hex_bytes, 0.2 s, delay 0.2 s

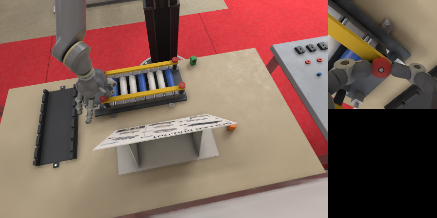R -286 653 370, -2 100 -2, -66 -3 -75, 23, tips 0 -26 158, 30 104 173, 0 21 160, -30 104 172. Base. Camera 1594, -3 90 44, 100 3 0

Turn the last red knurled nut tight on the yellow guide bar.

8008008007FF7DDD2EF298007F38018008008008008008008007C9818800800800
